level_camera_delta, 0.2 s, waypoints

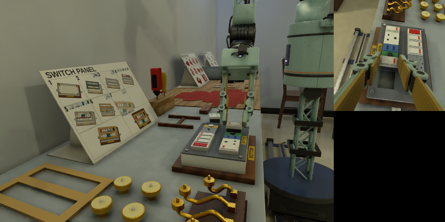R 195 202 635, -25 72 -65, -93 0 36, 43. Base. Camera 304, -1 26 96, 100 5 0

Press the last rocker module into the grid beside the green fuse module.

R500514500499500501491 B500500500
